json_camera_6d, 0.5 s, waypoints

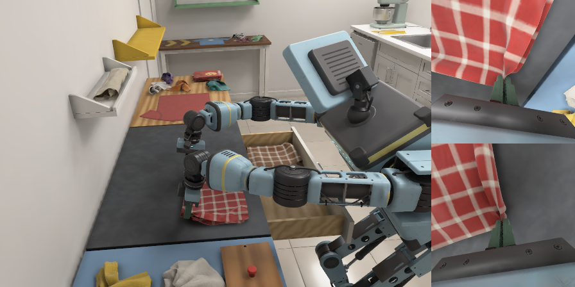R -116 102 1463, -15 93 34, -98 -11 -14, 3. L -98 241 1199, -20 88 44, 7 46 -89, 4. Base. Camera 1600, -4 -88 -46
{"right": {"position": [-0.116, 0.102, 1.463], "rotation": [0.093, 0.351, -0.932, -0.984, -0.107, -0.139], "gripper": 0.003}, "left": {"position": [-0.098, 0.241, 1.199], "rotation": [0.977, 0.148, 0.154, 0.070, 0.460, -0.885], "gripper": 0.004}, "base": [0.000, 0.000, 0.000]}

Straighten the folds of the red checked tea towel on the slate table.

{"right": {"position": [-0.119, 0.106, 1.465], "rotation": [0.095, 0.353, -0.931, -0.984, -0.109, -0.142], "gripper": 0.000}, "left": {"position": [-0.100, 0.244, 1.200], "rotation": [0.976, 0.150, 0.156, 0.071, 0.459, -0.886], "gripper": 0.000}, "base": [0.000, 0.000, 0.000]}
